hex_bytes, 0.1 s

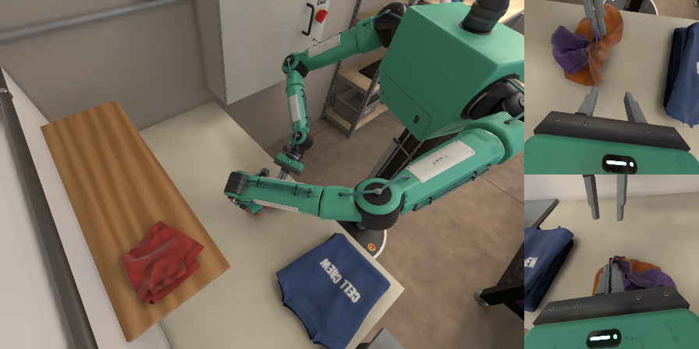R 106 832 545, -45 57 -69, -83 1 55, 3. L 27 807 439, 31 93 21, 55 1 -84, 49. Base. Camera 1776, 4 81 58, 100 -5 0

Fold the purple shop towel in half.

8097FE7F4800800800FEC8057FD7F68008008008E1800800800
